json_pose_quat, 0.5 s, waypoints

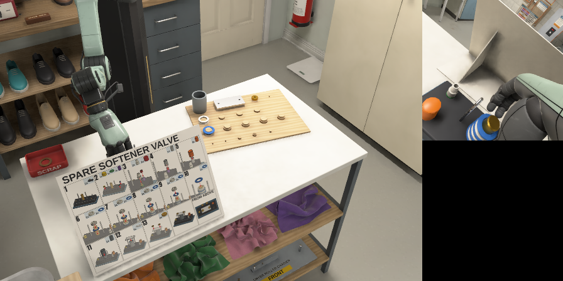R 637 304 116, 0 0 -100, 69 73 0, 54, tips 19 20 148, 31 93 150, 8 92 150, -13 50 72. Base. Camera 1536 791 1042, -73 -16 -66, -20 98 -1
{"arm": {"position": [0.637, 0.304, 0.116], "rotation": [0.000, 0.370, 0.929, 0.001], "gripper": 0.054, "thumb": [0.019, 0.020, 0.148], "index": [0.031, 0.093, 0.150], "middle": [0.008, 0.092, 0.150], "ring": [-0.013, 0.050, 0.072]}, "base": [0.000, 0.000, 0.000]}

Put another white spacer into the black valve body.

{"arm": {"position": [0.617, 0.314, 0.185], "rotation": [0.000, 0.354, 0.935, -0.002], "gripper": 0.046, "thumb": [0.020, 0.027, 0.148], "index": [0.030, 0.090, 0.150], "middle": [0.008, 0.089, 0.150], "ring": [-0.013, 0.048, 0.079]}}
